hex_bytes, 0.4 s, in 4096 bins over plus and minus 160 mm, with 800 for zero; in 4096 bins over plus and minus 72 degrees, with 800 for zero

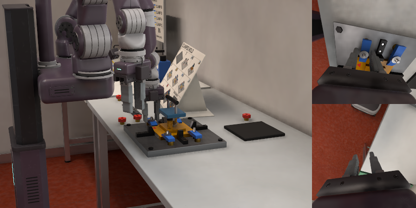R -64 341 1271, 0 100 0, 67 0 75, 34. L -26 534 1814, 1 100 0, 95 -1 31, 36. Base. Camera 592, 0 26 97, 100 1 0

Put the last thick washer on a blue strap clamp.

7FC7FC802800800800A3199D8106368158088009EA800800800
